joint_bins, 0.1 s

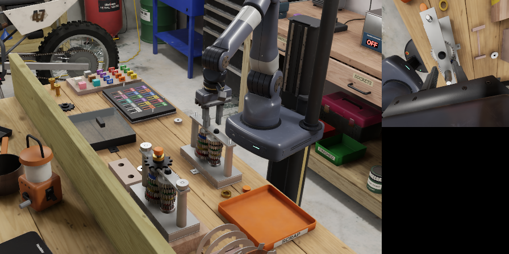R joints -13 15 100 0 66 -67, 407 79 179, -1 0 -100, 98 -17 0, 39. Torso joints 514. Base. Camera 1420 1095 959, -59 -65 -49, -75 66 3

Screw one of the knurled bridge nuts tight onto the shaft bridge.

130 126 119 128 139 122 91 128 128 128 128
